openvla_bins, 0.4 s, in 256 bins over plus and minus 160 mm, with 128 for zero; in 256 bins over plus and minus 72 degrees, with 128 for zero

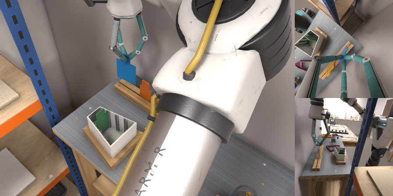R -61 -116 730, -4 65 76, 49 -65 58, 0, tips 0 -7 198, 3 3 198, -5 3 198. Camera 1503, 4 -65 -76

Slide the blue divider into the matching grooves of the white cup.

116 152 74 131 91 85 48 128 128 128 128 128 128 128 128 128
